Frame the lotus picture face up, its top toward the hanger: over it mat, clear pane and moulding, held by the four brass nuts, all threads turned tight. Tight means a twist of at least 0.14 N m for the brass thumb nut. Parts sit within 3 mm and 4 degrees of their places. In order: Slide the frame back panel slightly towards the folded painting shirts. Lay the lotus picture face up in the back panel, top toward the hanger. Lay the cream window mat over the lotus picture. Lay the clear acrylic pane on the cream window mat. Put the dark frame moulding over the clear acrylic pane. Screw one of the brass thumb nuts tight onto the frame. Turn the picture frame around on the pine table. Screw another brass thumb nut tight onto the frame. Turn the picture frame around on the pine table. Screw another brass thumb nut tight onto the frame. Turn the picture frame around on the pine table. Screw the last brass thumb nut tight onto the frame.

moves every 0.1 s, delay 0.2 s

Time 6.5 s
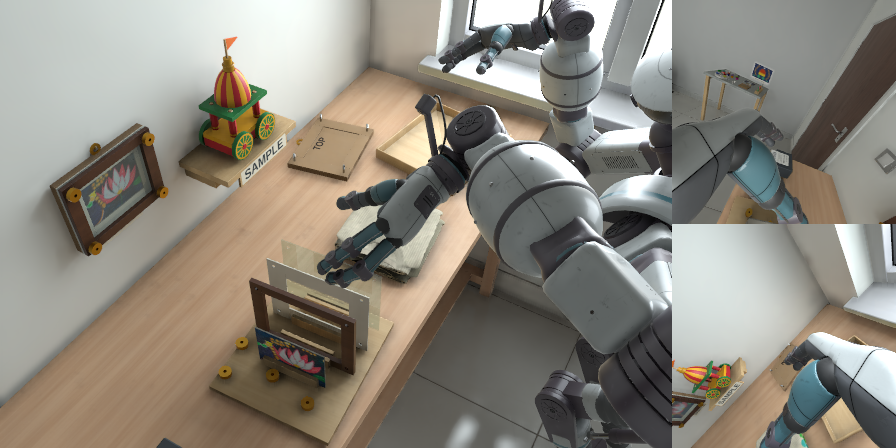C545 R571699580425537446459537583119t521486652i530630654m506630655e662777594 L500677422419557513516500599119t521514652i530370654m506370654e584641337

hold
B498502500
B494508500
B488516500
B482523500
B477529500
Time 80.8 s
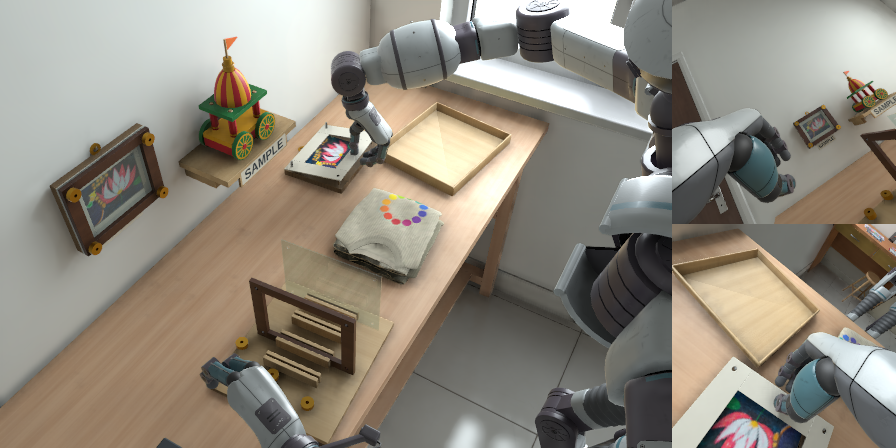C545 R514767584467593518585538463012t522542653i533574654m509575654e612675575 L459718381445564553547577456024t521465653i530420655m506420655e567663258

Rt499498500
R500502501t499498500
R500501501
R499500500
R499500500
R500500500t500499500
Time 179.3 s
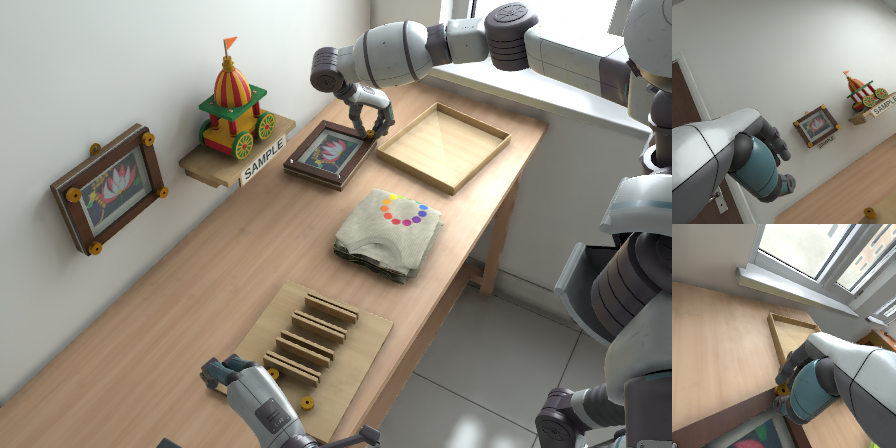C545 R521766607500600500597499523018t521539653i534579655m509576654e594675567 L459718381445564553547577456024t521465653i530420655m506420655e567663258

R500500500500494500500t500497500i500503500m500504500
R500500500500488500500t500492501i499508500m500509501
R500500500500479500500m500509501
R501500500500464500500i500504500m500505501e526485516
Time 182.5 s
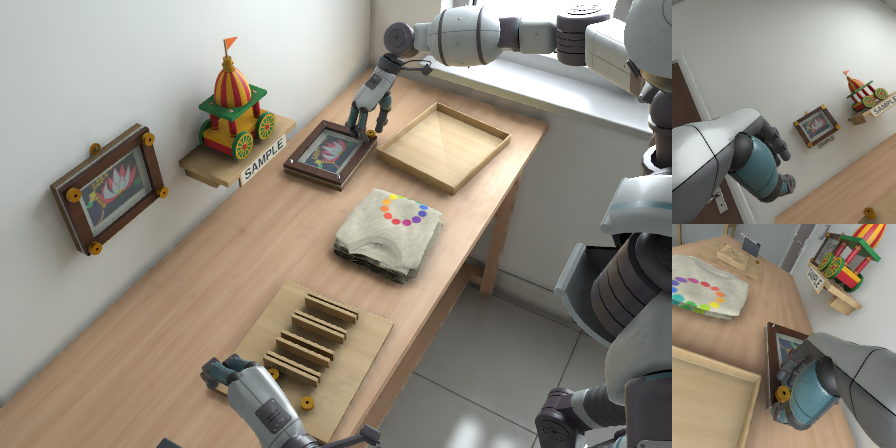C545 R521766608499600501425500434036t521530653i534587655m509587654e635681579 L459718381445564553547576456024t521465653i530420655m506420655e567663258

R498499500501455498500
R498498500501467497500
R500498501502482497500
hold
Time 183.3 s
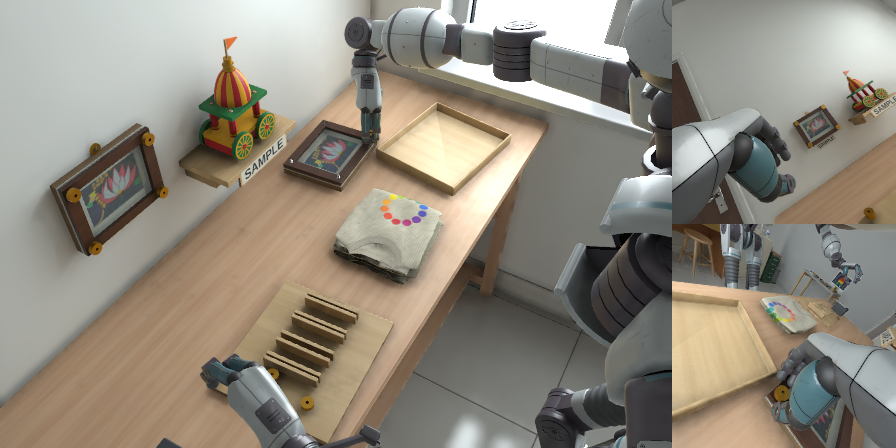C545 R521766608500600499495499400036t521530653i534587655m509587654e598683567 L459718381445564553547577456024t521465653i530420655m506420655e567663258

R500500500t500505500i500494500m500494500
Rt500509500i500491500m500491500e501496501
R501500501501501500500t500510500i500490500m500490500
R500500501t500504499i500498499m500498499
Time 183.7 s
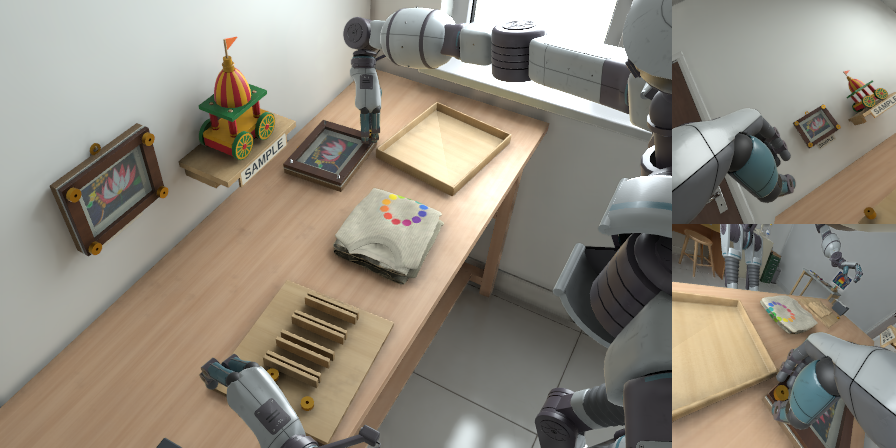C545 R521766608501600500495500400030t521533653i534583655m509583655e598683567 L459718381445564553547576456024t521465653i530420655m506420655e567663258

R500500500500501500500t501509497i499498498m500498498
R500500500500504500500t502516494i499494497m500495496
R500500500500510500500t502516495i499493498
R500499500500519501500t501515496i499491498m500492498
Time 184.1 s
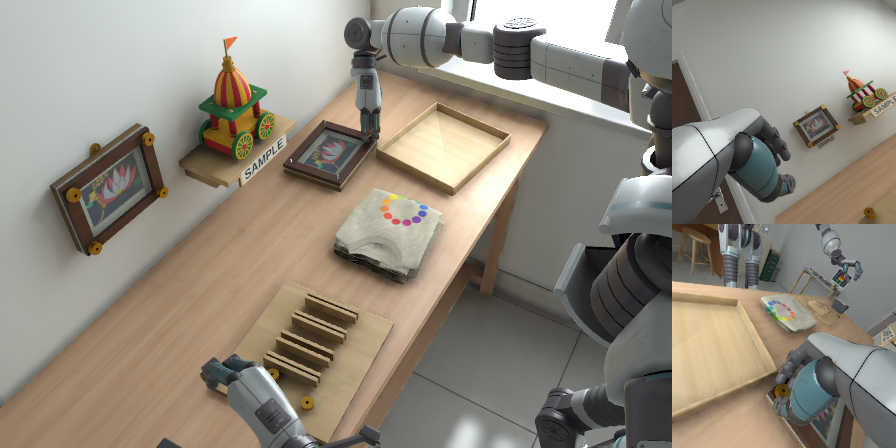C545 R521767608501600501493501400018t522540652i533578654m509578653e598682568 L459718381445564553547576456024t521465653i530420655m506420655e567663258

R501499499500534501500i498490498
R502500500500548501500t502515496e574500523
R502500500500552501500t503516495m499493497
R502500499500551502500e570492515
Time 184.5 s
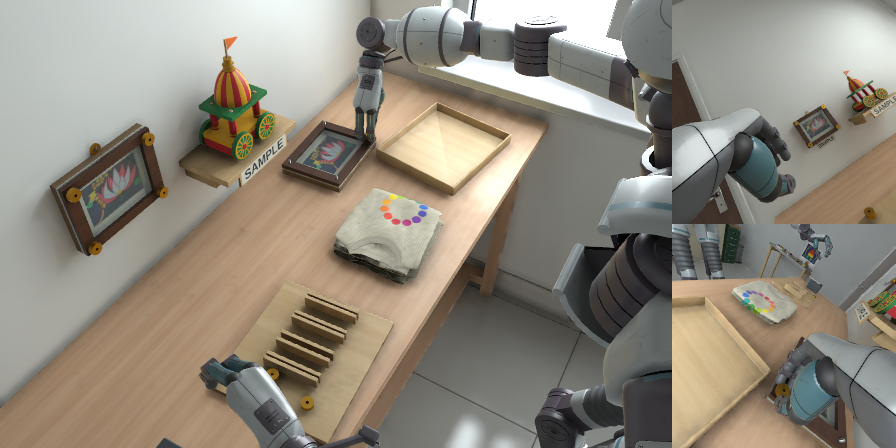C545 R521767608502600501457502410015t521541652i534577654m509576653e611684573 L459718381445564553547576456024t521465653i530420655m506420655e567663258

R500500498500545502500e556482512
R500500498500540502500e540470511
R500500498500536502500e526462509
R501500499500530502500e515463507
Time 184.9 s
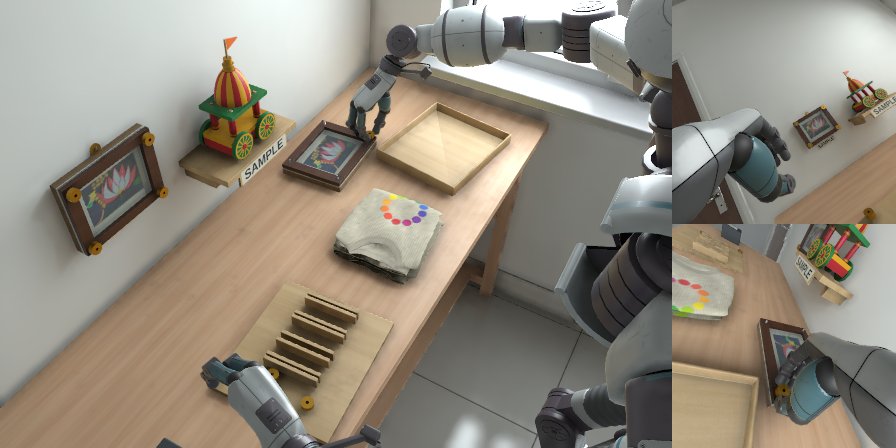C545 R521766608502600501409502458015t521541652i534577654m508576653e638679580 L459718381445564553547577456024t521465653i530420655m506420655e567663258

R501501499500524501500e504467505
R501501500501521500500e499470503
R501500500501519500500
R501501500501519500500
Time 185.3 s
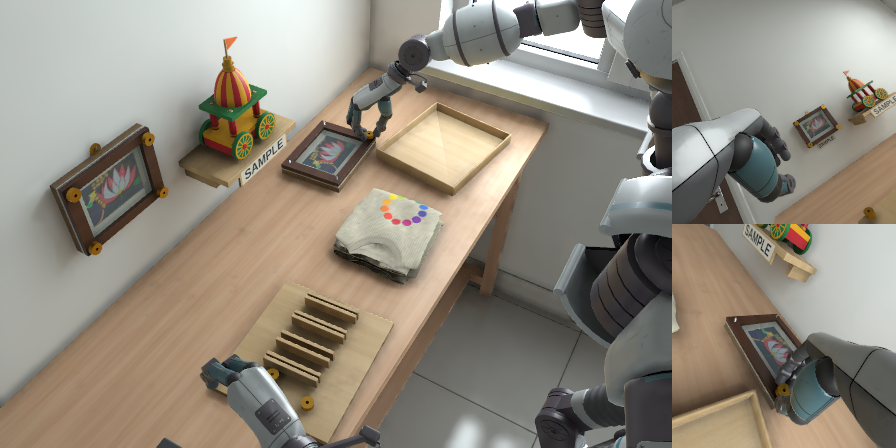C545 R521766608501600500400501499015t520541652i534577654m508576653e644664583 L459718381445564553547577456024t521465653i530420655m506420655e567664258

R501501500500519500500
R501500500500520500500
R500501500500520500500
R499500500501520500500
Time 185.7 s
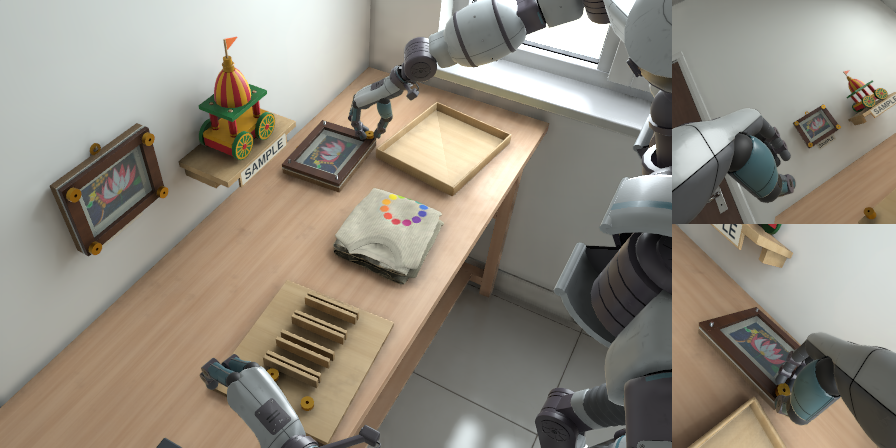C545 R521766607500600500404500527015t521541652i534577654m508576653e643656584 L459718381445564553547577456024t521465653i530420655m506420655e567663258

R499500500501521500500
R499500500500521500500e497506500
R499500500500527500500
R499500500501535500500
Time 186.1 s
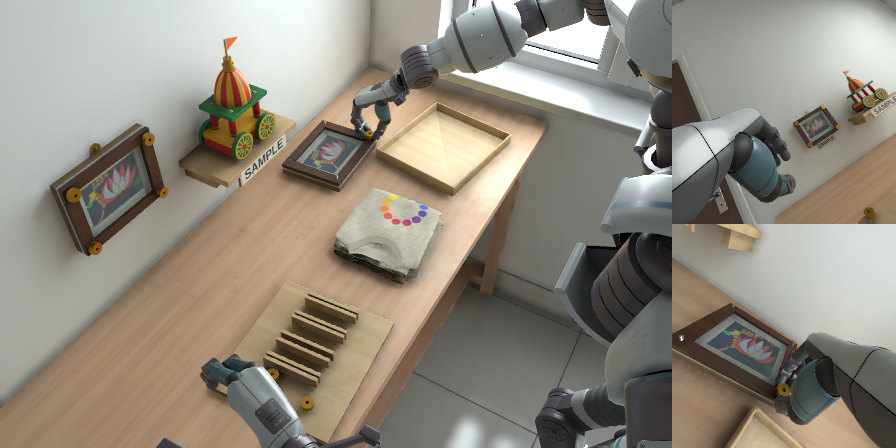C545 R521766607500600500416500554015t521541652i534577654m508576653e644657584 L459718381445564553547576456024t521465653i530420655m506420655e567663258

R499500500501542500500e477509498
R499500500501548499500
R498500500501553499500e454509493
R499500500501555499500
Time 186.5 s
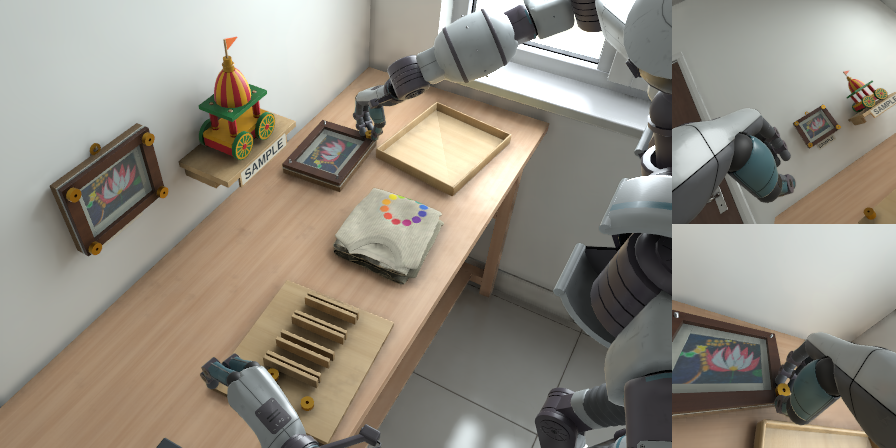C545 R521766607499600500455500589015t521541652i534577654m508576653e639661583 L459718381445564553547576456024t521465653i530420655m506420655e567663258

R499500500500555499500e446512488
R499501499500556498500t504515495i498490497m500494498
R499499499500556498500e447516482
R499499499500555498500
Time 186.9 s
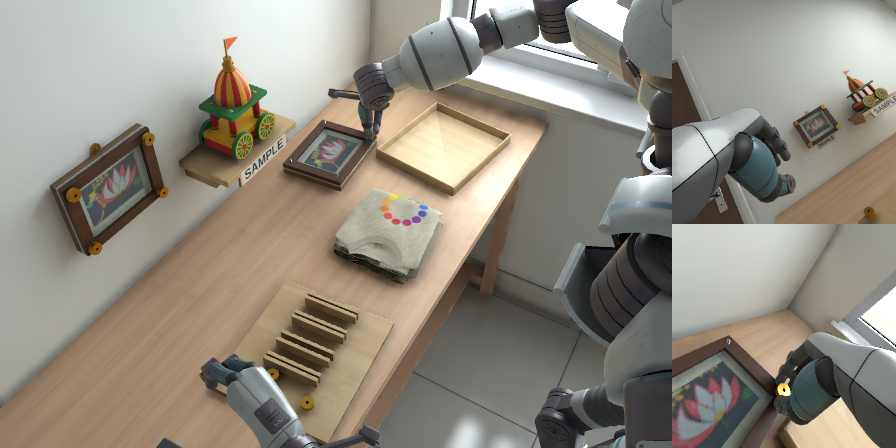C545 R521767608499600500541500591015t521541652i534577654m508576653e615667578 L459718381445565553547576456024t521465653i530420655m506420655e567663258

R499499499500553499500
R499499498500545499500e463515480
R500499499499533499500
R500499499499518499500
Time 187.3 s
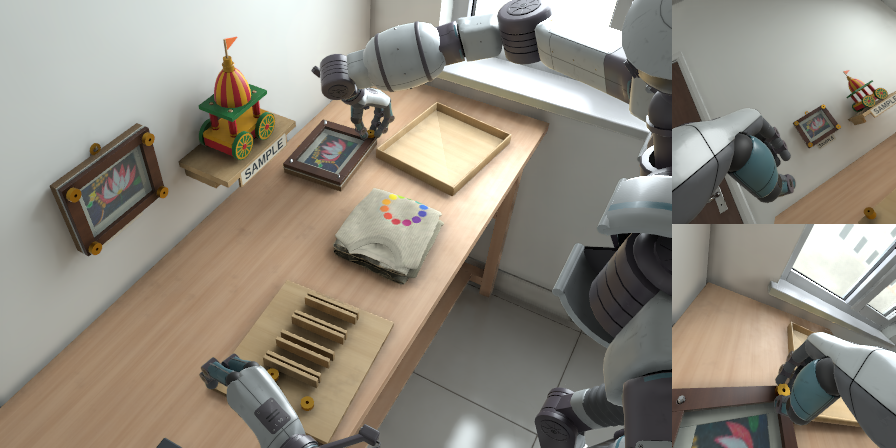C545 R520767608499600501589500545015t521541652i533577654m508576653e602673572 L459718381445565553547576456024t521465653i530420655m506420655e567664258

R500500499
hold
Rt503509498i499493498m501497499
hold
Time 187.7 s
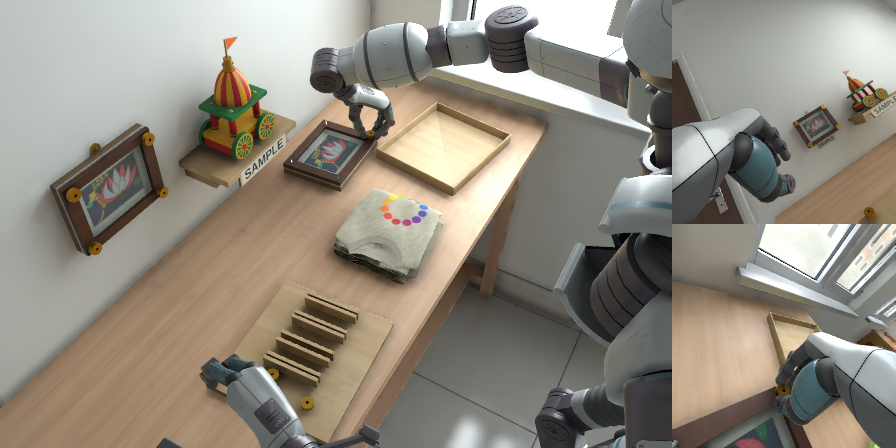C545 R520767607501600501597499523015t521541652i533577654m508576653e594676567 L459718381445564553547576456024t521465653i530420655m506420655e567663258

hold
R500499500t502510497
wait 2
Rt501507498i499495498m500498499
Rt500502500i500499500m500499500
Rt500499500i500501500m500501500
R500498500
R500499500500498500500t500499500i500501500m500501500
R500499500500495500500m500501500
R500500499500489500500t500497500i500503500m500504500
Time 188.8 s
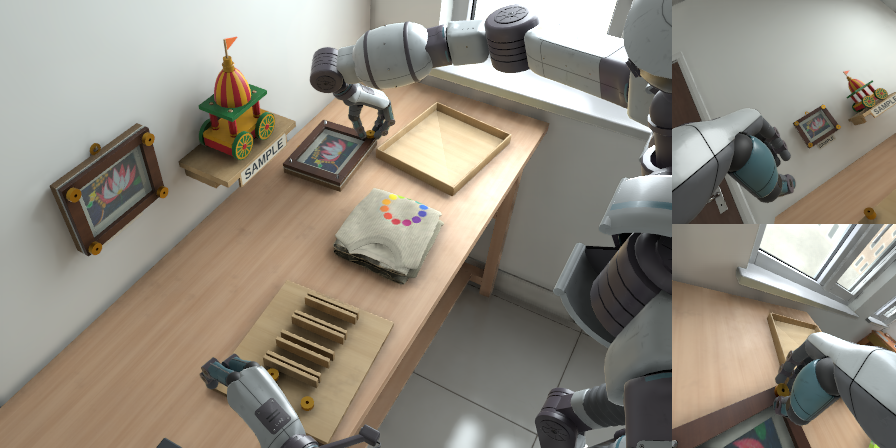C545 R520766607501600500597499524019t521539653i534579655m509577654e595676567 L459718381445564553547577456024t521465653i530420655m506420655e567663258

R500500500500482500500t500492500i499508500m500509500
R500500500500467500500i499507500m500509500e524486514
R501500500500454500500i500504500m500505501
R502500499499447500500e544480521
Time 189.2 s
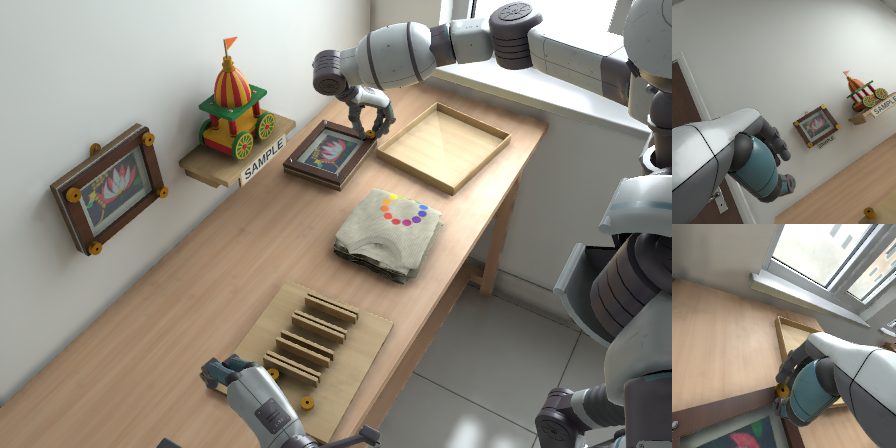C545 R520766607501600500592499539026t521536653i534582655m509581654e597675569 L459718381445564553547576456024t521465653i530420655m506420655e567663258

R502500499499445500500
R502500499499445501500e551482517
R501501499499445501500t500499501
R501500500499445501500e553486512
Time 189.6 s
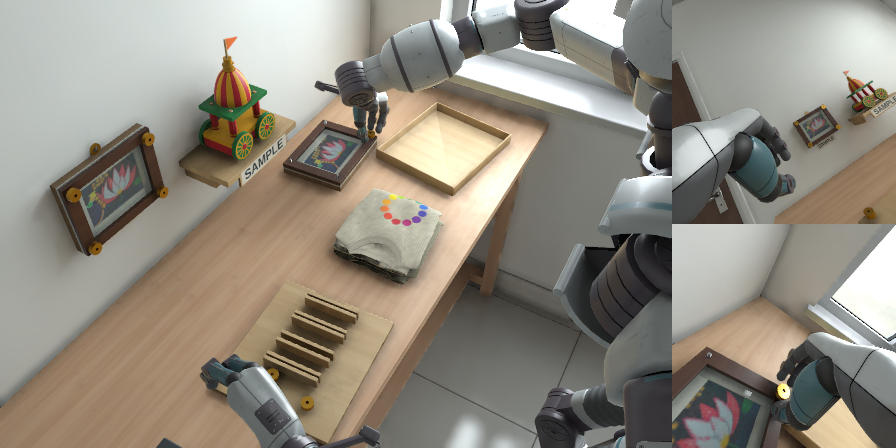C545 R520766607501600500543499590035t521531653i534586655m509587655e613667577 L459718381445564553547577456024t521465653i530420655m506420655e567664258

R502502499499445501500
R501499500499448502500e544489507
R501499500499452502500
R501500500498460501500
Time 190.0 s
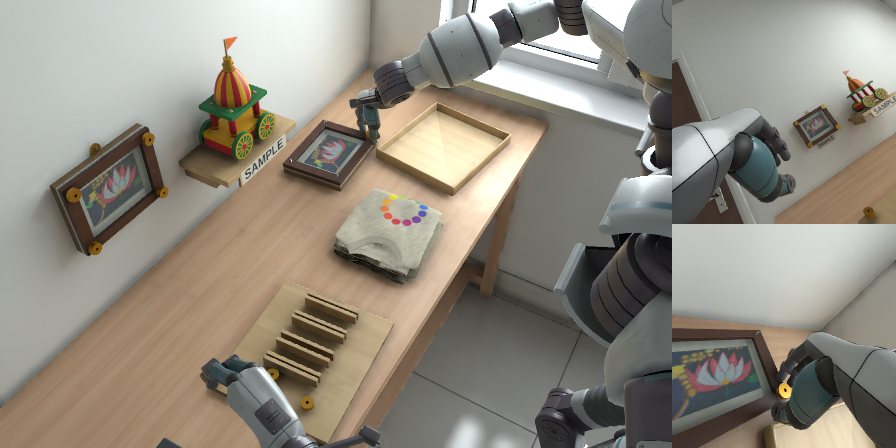C545 R521766607502600501465500594036t521530654i534586655m509586655e634662582 L459718381445564553547576456024t521465653i530420655m506420655e567663258

R501500501498469501500e510487501
R500500502499475501500
R499499501499478501500
R501501501499479500500e496489500
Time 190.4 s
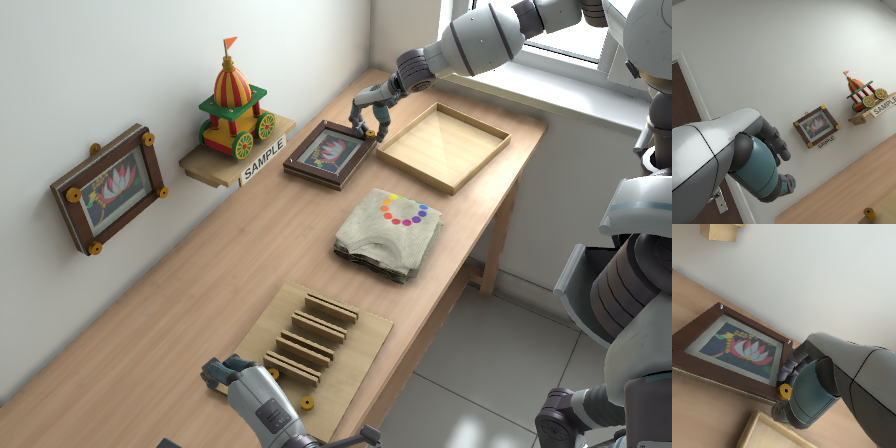C545 R521766607502600501419501558036t521530654i534586655m509586655e643657584 L459718381445564553547577456024t521465653i530420655m506420655e567664258

R500499501499479501500
R499499502499481501500
R500501501499482500500e504515500
R499500500499482500500
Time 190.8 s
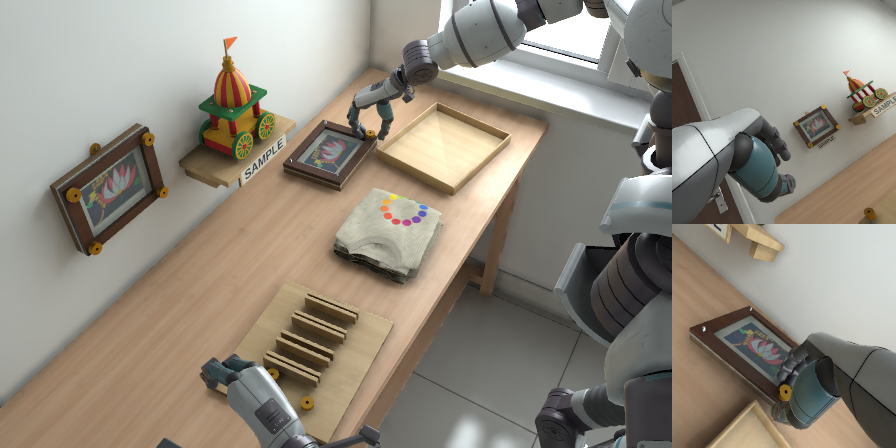C545 R521766607501600501404500529036t521530654i534586655m509586655e642652584 L459718381444564553547577456024t521465653i530420655m506420655e567663258

R501500500500481500500e509528499
R500499501500481500500e506529498
R500501501500478500500e501533496
R498499500499472500500e494536494
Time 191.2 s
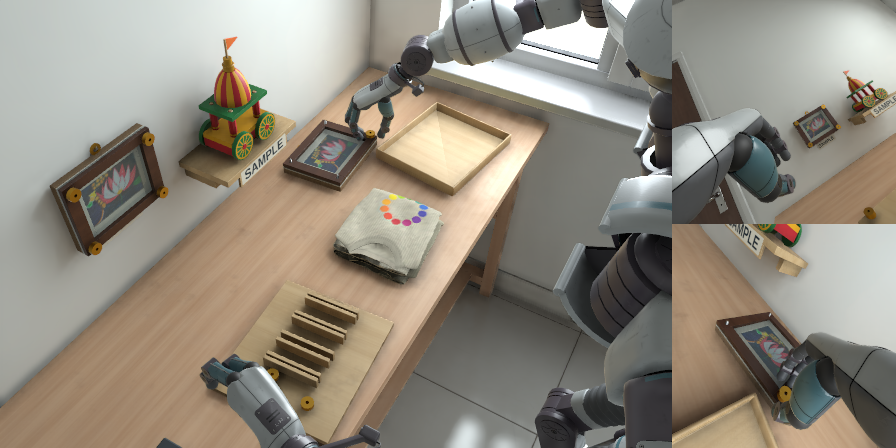C545 R521766607500600501400500503036t521530654i534586655m509586655e644660583 L459718381445564553547576456024t521465653i530420655m506420655e567663258

R499500500499468500500e487537492
R500502500500464500500e476538491
R499500502500457500500
R500502501500451499500
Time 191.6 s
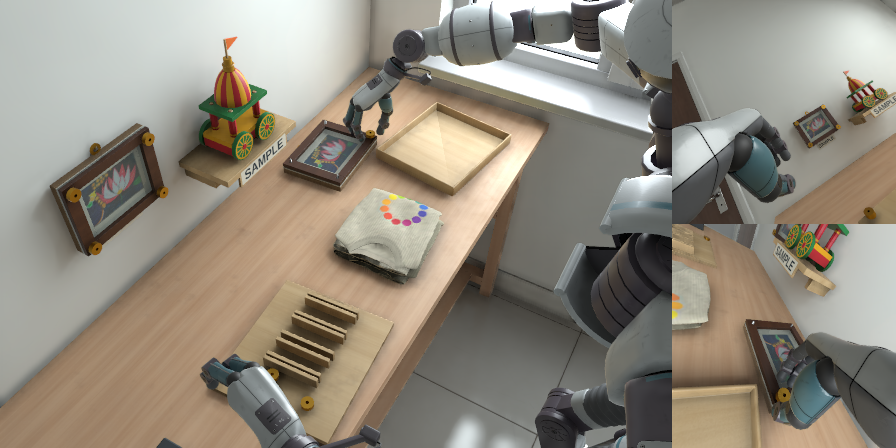C545 R521766607501600500406501465036t521530654i534586655m509586655e642675581 L459718381445565553547576456024t521465653i530420655m506420655e567663258

R498500501500447499500
R498500500500448498500
R498499500501456498500
R498498500501468498500
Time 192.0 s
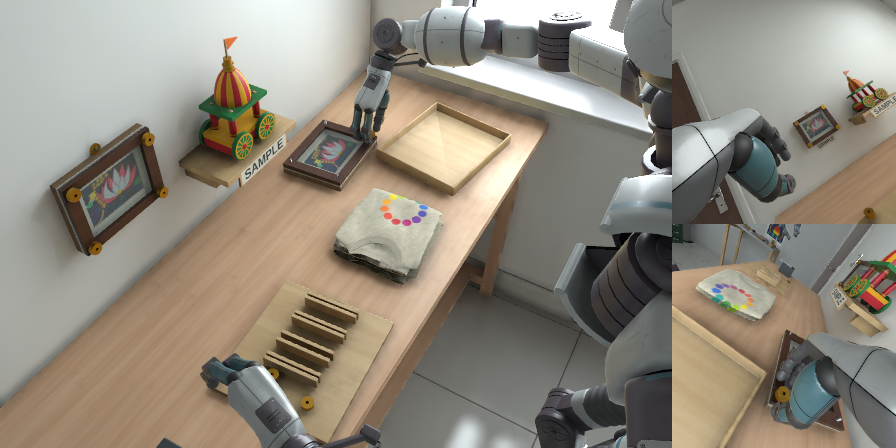C545 R521766608498600500449499414036t521530654i534586655m509586655e621684576 L459718381445564553547576456024t521465653i530420655m506420655e567663258

R500498501501483497500
hold
R501499502502499498500
R500500501
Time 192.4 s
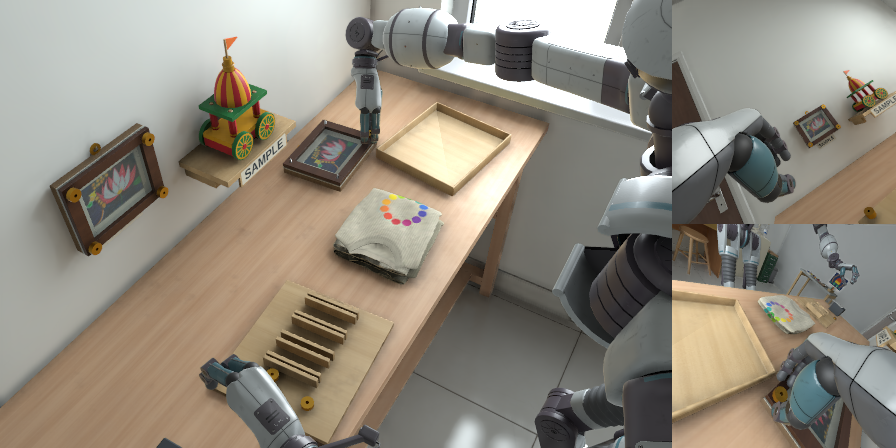C545 R520766607499600499494498400036t521530654i534586655m509586655e599684568 L459718381445564553547576456024t521465653i530420655m506420655e567663258

hold
hold
hold
R500500501
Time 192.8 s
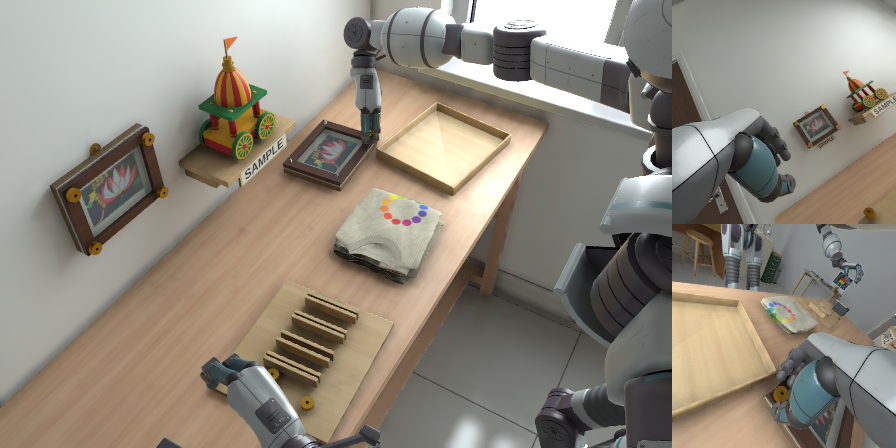C545 R521766607500600500495500400036t521530654i534586655m509586655e598683567 L459718381445564553547576456024t521465653i530420655m506420655e567663258

hold
hold
hold
R500501500t500504500i500497500m500497500
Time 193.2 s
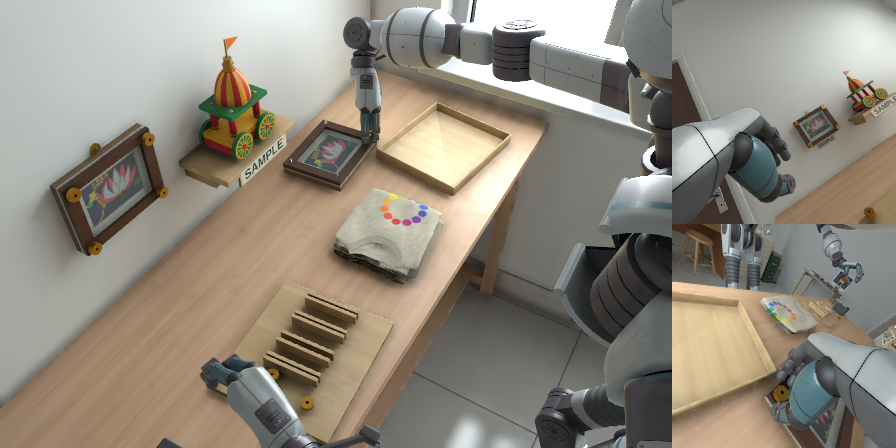C545 R521766608500600500495500400036t521530654i534586655m509586655e598683567 L459718381445564553547576456024t521465653i530420655m506420655e567663258

R501502501500501500500t500507500i500494500m500493500
Rt500510500i500491500m500490500
R501500501500501500500t500506500i500494500m500494500
R501500501500501500500t500505500i500494500m500494500
R501500501500503500500t500503499i499499500m500499499
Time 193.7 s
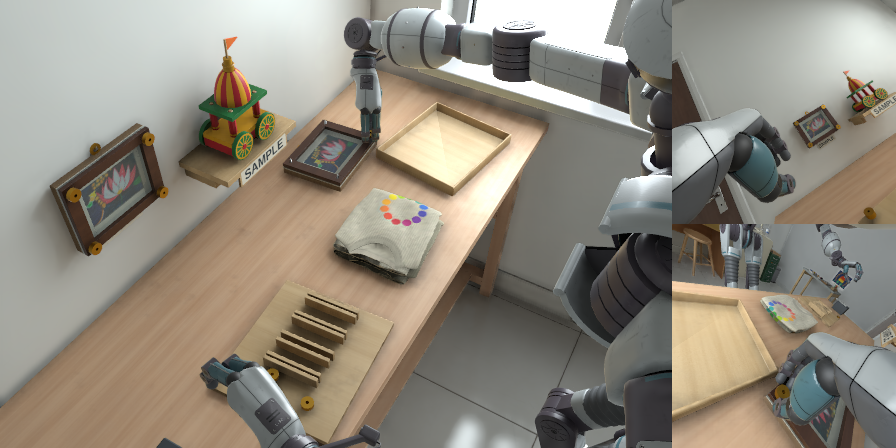C545 R521767608500600500494500400022t521537654i534579655m509578655e598683567 L459718381445564553547576456024t521465653i530420655m506420655e567663258

R500500500500509500500t501510497i499496499m500496498
R501500500500518500500t502517494i498493497m499493496e530499513
R501501500500533501500i499492497
R501500499500547501500t502517494i499491497m499492497
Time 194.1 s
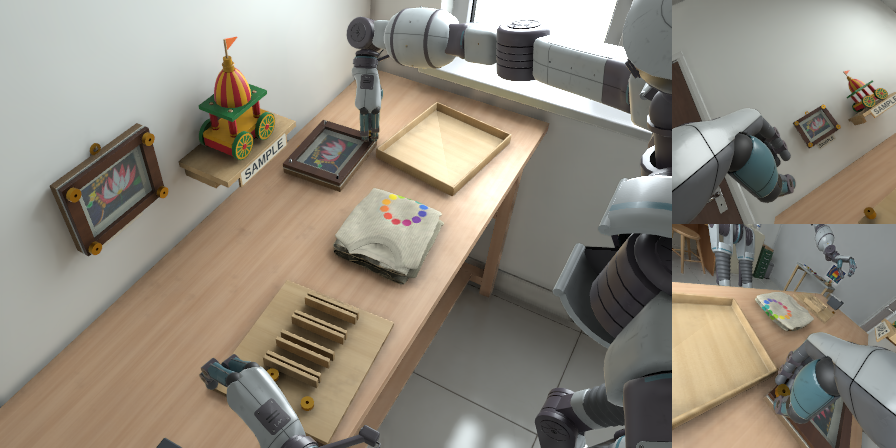C545 R521767608501600500485501401017t521540653i534577655m509576654e601684568 L459718381445564553547576456024t521465653i530420655m506420655e567663258

R502500499500552501500m500492497e579499520
R502499499500551502500t501517494
R500499498500546502500e558482512
R499499498500540502500e541470511
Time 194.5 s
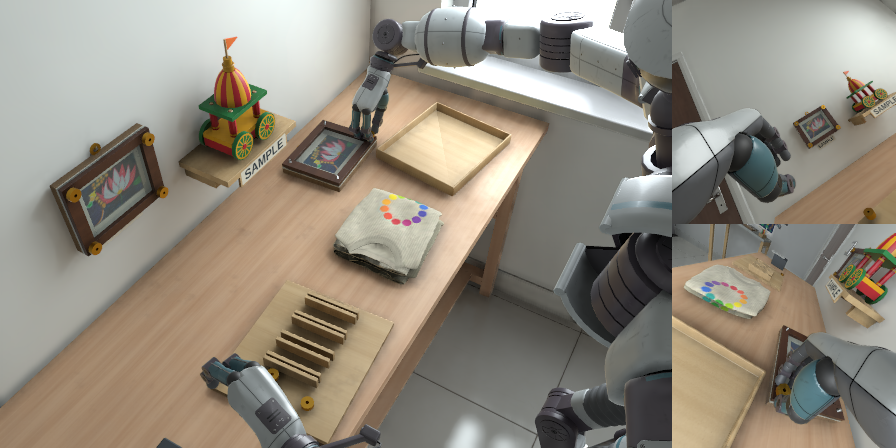C545 R521767608502600501428502431014t522542652i534576654m508576654e626684577 L459718381445564553547577456024t521465653i530420655m506420655e567663258

R500500499501537502500e527461510
R501500499500532501500e517463507
R501500499500525501500
R501500500500521501500e505479503
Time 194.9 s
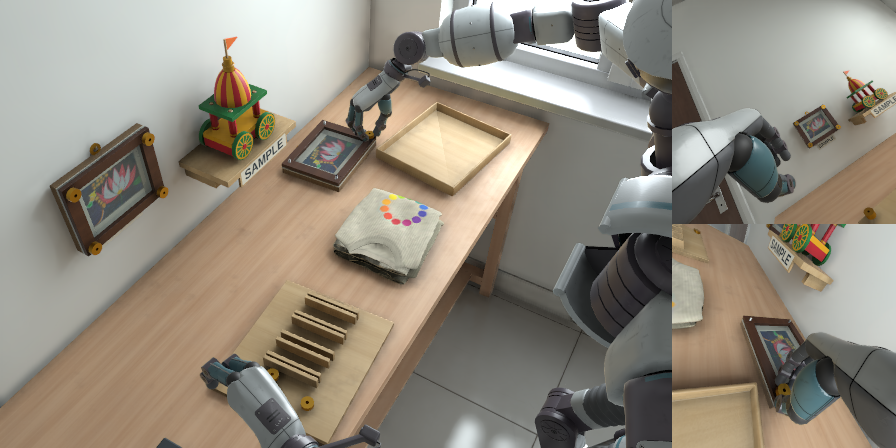C545 R521767608501600501402501482014t521542652i534576654m509576654e643673582 L459718381445564553547577456024t521465653i530420655m506420655e567663258

R500500500501520501500
R500500500501520500500
R500500499500520500500e495482502
R500500500500521500500
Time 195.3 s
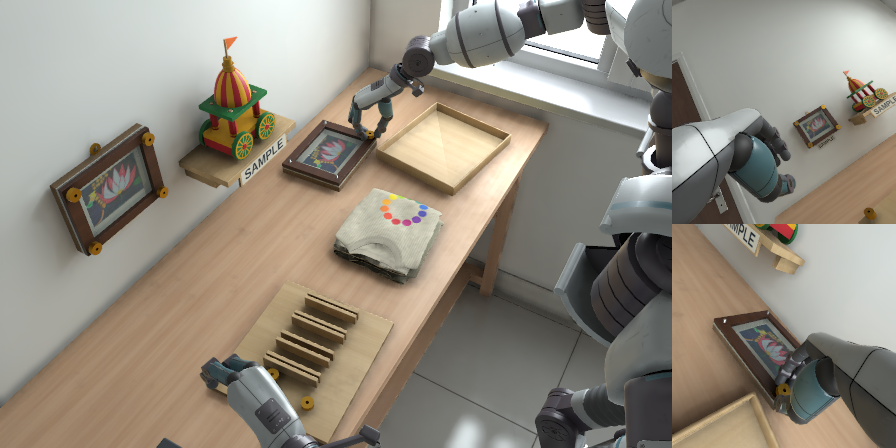C545 R521767608500600500401500513014t521542652i534576654m509576654e646663583 L459718381445564553547577456024t521465653i530420655m506420655e567663258

R500500500500521500500
R500500500501521500500
R500500500501521499500
R499500500500523500500
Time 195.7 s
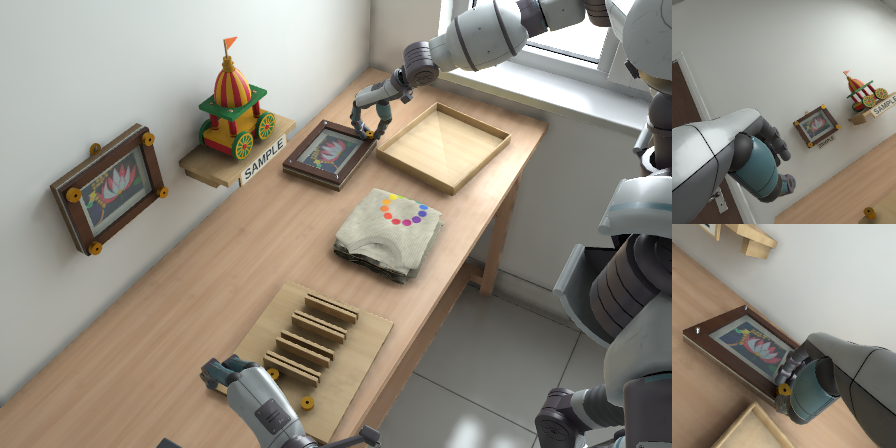C545 R521767607500600500409500542014t521542652i535576654m508576654e645658584 L459718381445564553547577456024t521465653i530420655m506420655e567664258

R499500500500530500500e490507499
R499500500501538500500t505516495
R498500500501545499500e472508497
R498499500501551499500
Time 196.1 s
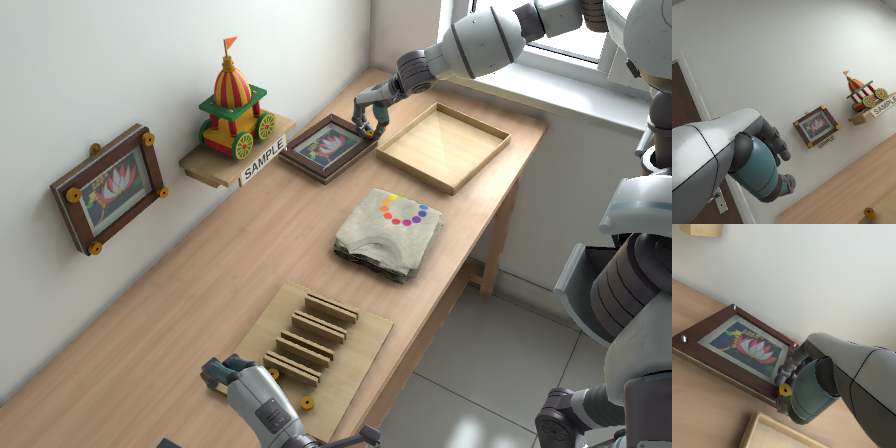C545 R521767608500600500431500573013t519542652i535575654m508577654e644661583 L459718381445564553547577456024t521465653i530420655m506420655e567664258

R498500499501554499500e452510493
R498500498501555499500
R498499499500555499500e446513487
R498499499500555499500
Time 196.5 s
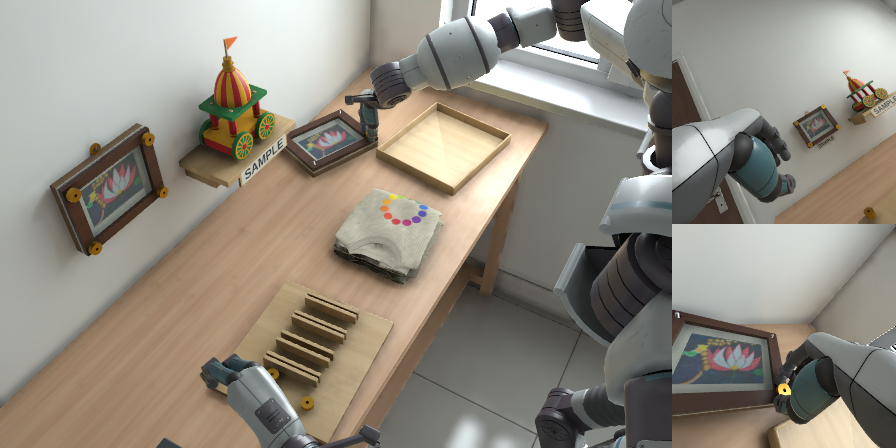C545 R521767608499600500498500600014t522542652i534575654m508576654e631665581 L459718381445564553547576456024t521465653i530420655m506420655e567663258

R498499499500556498500t501516495i498492497e447516480
R499500498500556498500
R498499498500551499500
R499500498499541499500e465513482
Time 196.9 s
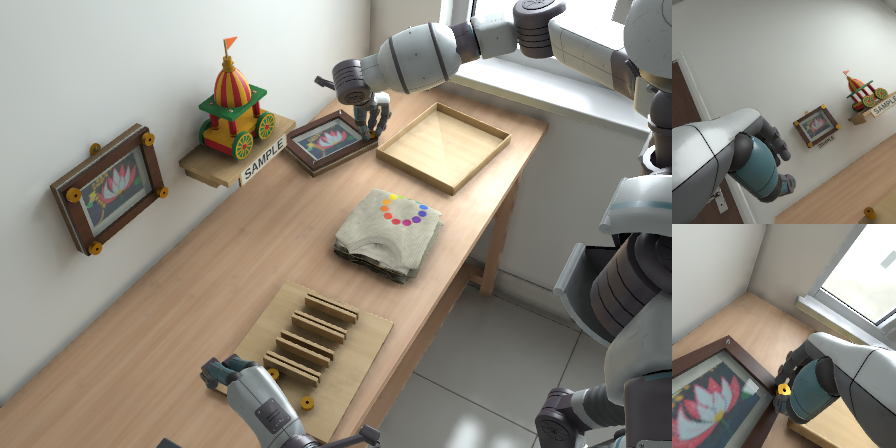C545 R521767608499600501571500570014t522542652i534576654m508576654e610672575 L459718381445564553547576456024t521465653i530420655m506420655e567663258

R500498499499528499500
R500498499500514499500
R500499499
hold
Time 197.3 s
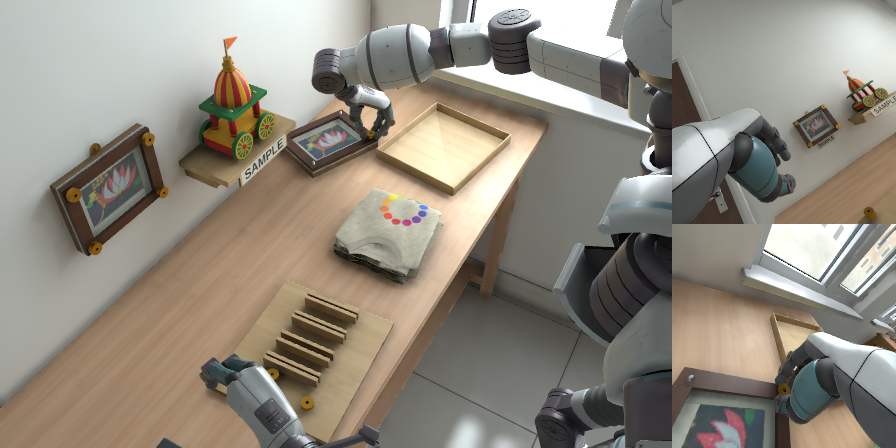C545 R521767607500600500597500525014t522542652i534576654m508576654e596678568 L459718381445564553547576456024t521465653i530420655m506420655e567663258

hold
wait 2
R500497499
hold
hold
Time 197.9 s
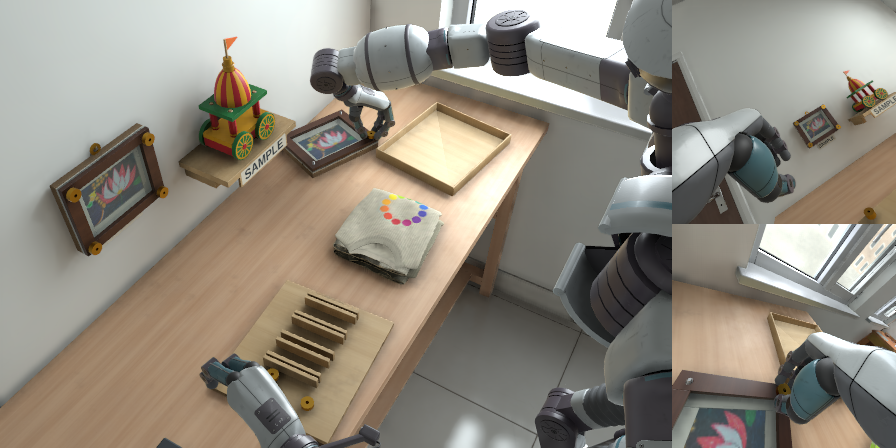C545 R521767607501600501597499524014t522542652i534576654m508576654e595678567 L459718381445564553547576456024t521465653i530420655m506420655e567663258

hold
Rt500513496i498493498m500493497
Rt500505499i499497499m500497499
R500498500t500499500i500501500m500501500
hold
R500498500500498500500i500501500m500501500
R500499499500495500500t500500499m500501500
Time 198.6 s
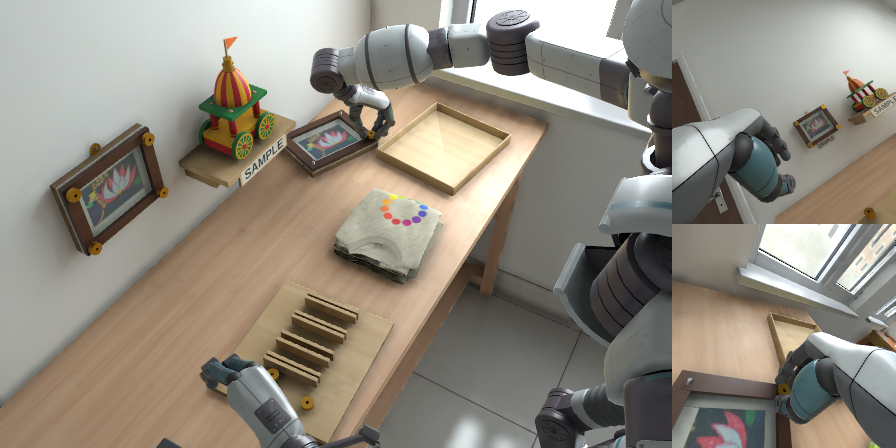C545 R521767607501600501597499524015t522541653i534576654m508576654e595678567 L459718381445564553547576456024t521465653i530420655m506420655e567663258

R500500499500489500500t500498500i500502500m500502500
R500500500500482500500t500492500i500507500m500507500
R500500500499467500500t500491501i499510500m501510500e525487514
R501500500499453500500i499507500m501509500
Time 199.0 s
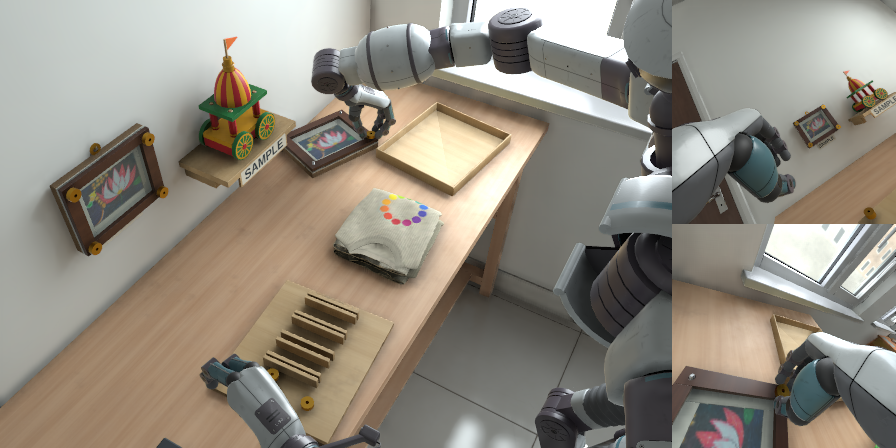C545 R520766607501600501595499532019t522539652i534579654m508578654e597677568 L459718381445564553547576456024t521465653i530420655m506420655e567663258

R502500499500447500500i499502500m501503500e545481521
R502500499500445501500t500498500i500499500m500499500
R501500499499445501500e551482517
R502500500499445500500
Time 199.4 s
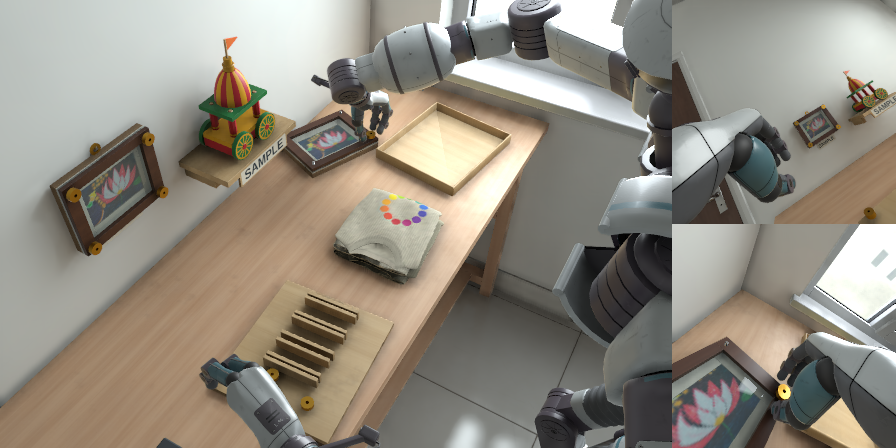C545 R520766607501600501560499580036t522531653i534587654m509588654e610671575 L459718381445564553547577456024t521465653i530420655m506420655e567664258

R501499500499445501500e552485512
R502501499499446501500
R501500500499449502500e544490506
R501499501499452502500
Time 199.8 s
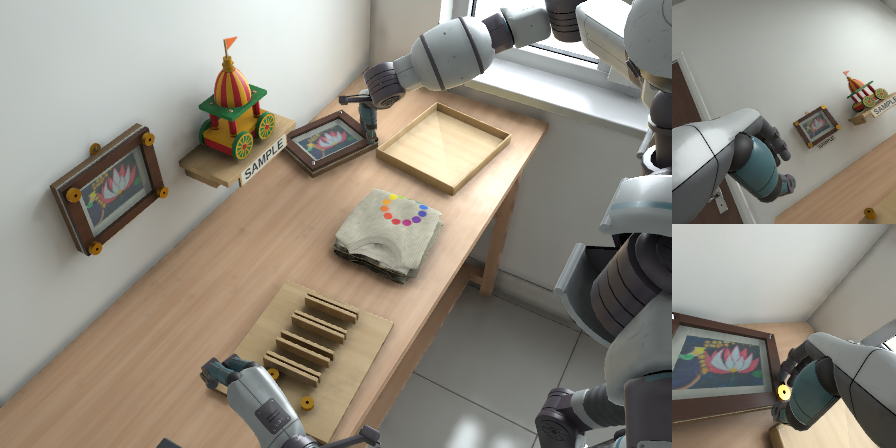C545 R521766607502600501484500599036t522530653i534586654m509586654e630665581 L459718381445564553547577456024t521465653i530420655m506420655e567663258

R501499501498459501500e521486502
R501500501498468501500
R499499501499475501500e504487501
R500501501499477501500
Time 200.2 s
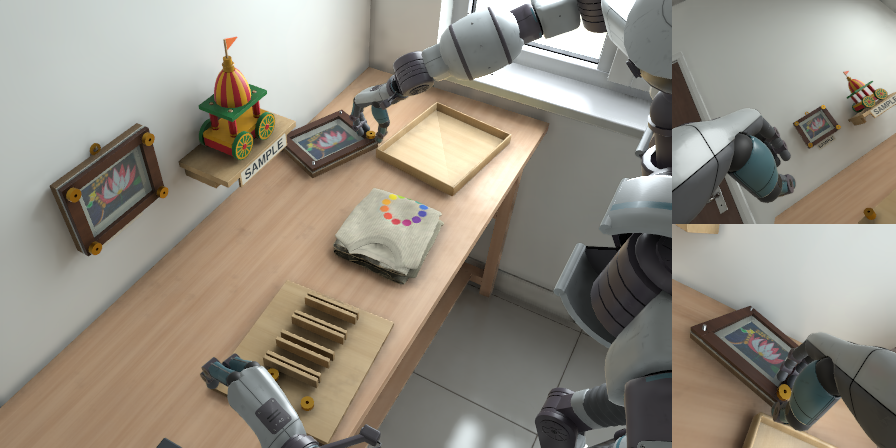C545 R521766607502600501425501566036t522530653i534586654m509586654e643660583 L459718381445564553547577456024t521465653i530420655m506420655e567663258

R500499501499477501500
R500499501499479501500
R500500501499480500500
R499500501499481500500
